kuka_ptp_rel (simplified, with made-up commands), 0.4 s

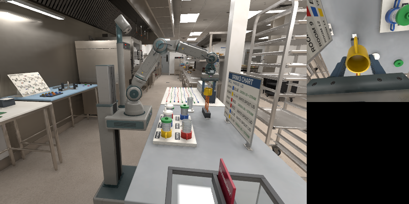R joints -15 27 -24 85 20 72 79, 598 15 214, 1 14 -99, -100 3 0, 57. Torso joints 500. Base. Camera 340 -1120 422, -11 96 -26, 99 12 0

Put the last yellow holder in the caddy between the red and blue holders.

PTP_REL {A1 5.26, A2 -7.16, A3 -2.39, A4 10.73, A5 -2.31, A6 -2.36, A7 -9.26}
GRIP(52.9)
